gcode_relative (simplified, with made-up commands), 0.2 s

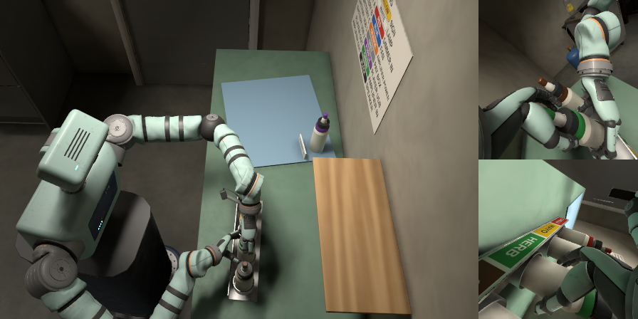R 550 8 95, 84 10 -53, -11 99 0, 73, tips 13 -3 105, 17 82 106, 3 82 106. L 556 9 181, 0 0 -100, -27 96 0, 56, tips 13 -5 104, 20 -74 106, 5 -73 105. Base. Camera 621 -439 1306, -11 54 -83, 98 20 0

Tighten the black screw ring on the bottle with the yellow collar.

T1 G91 G1 X-21.4 Y0.3 Z-0.7 A0.0 B0.1 C0.5 S73.2
T2 G91 G1 X-0.5 Y-0.4 Z23.2 A0.5 B0.1 C12.5 S55.2
